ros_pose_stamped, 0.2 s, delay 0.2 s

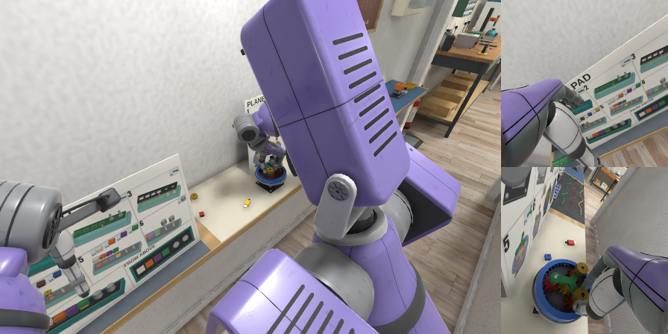R 445 -312 977, 0 0 -100, -42 -91 0, 10, tips 15 30 125, 15 64 125, 7 45 62, -11 43 55. L 391 308 1173, 0 0 -100, -100 0 0, 96, tips 15 12 123, 21 -106 124, 4 -106 125, -13 -107 122. Base. Camera 33 302 1544, 50 -62 -61, -76 -65 3
right_pose: {position: {x: 0.4448, y: -0.3116, z: 0.9770}, orientation: {x: -0.977, y: 0.214, z: -0.001, w: 0.002}}
right_gripper: {position: 0.0098}
right_thumb: {thumb_x: 0.0154, thumb_y: 0.0301, thumb_z: 0.1246}
right_index: {index_x: 0.0150, index_y: 0.0644, index_z: 0.1251}
right_middle: {middle_x: 0.0065, middle_y: 0.0454, middle_z: 0.0623}
right_ring: {ring_x: -0.0108, ring_y: 0.0434, ring_z: 0.0553}
left_pose: {position: {x: 0.3910, y: 0.3079, z: 1.1734}, orientation: {x: -0.707, y: 0.707, z: 0.000, w: 0.000}}
left_gripper: {position: 0.0960}
left_thumb: {thumb_x: 0.0150, thumb_y: 0.0120, thumb_z: 0.1231}
left_index: {index_x: 0.0211, index_y: -0.1056, index_z: 0.1242}
left_middle: {middle_x: 0.0040, middle_y: -0.1062, middle_z: 0.1253}
left_ring: {ring_x: -0.0126, ring_y: -0.1069, ring_z: 0.1215}
base: {forward: 0.0000, left: 0.0000, turn_left: 0.000}

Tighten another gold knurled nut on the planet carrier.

right_pose: {position: {x: 0.4448, y: -0.3116, z: 0.9771}, orientation: {x: -0.990, y: 0.142, z: 0.000, w: 0.002}}
right_gripper: {position: 0.0073}
right_thumb: {thumb_x: 0.0155, thumb_y: 0.0292, thumb_z: 0.1246}
right_index: {index_x: 0.0151, index_y: 0.0655, index_z: 0.1251}
right_middle: {middle_x: 0.0065, middle_y: 0.0455, middle_z: 0.0622}
right_ring: {ring_x: -0.0108, ring_y: 0.0435, ring_z: 0.0552}
left_pose: {position: {x: 0.3910, y: 0.3082, z: 1.1732}, orientation: {x: -0.707, y: 0.707, z: 0.000, w: 0.000}}
